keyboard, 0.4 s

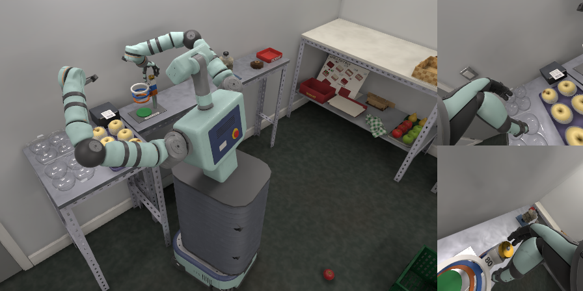R -349 887 1518, 0 100 0, 59 0 81, 62, tips 10 1 104, 19 76 105, 3 74 105. L -549 746 1057, 9 99 14, 83 0 -55, 58, tips 12 -4 104, 18 -75 105, 3 -75 106. Base. Camera 1947, 1 67 74, 100 -1 0

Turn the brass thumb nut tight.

R> d10 r46 s11 x3 thumb 0 1 -1
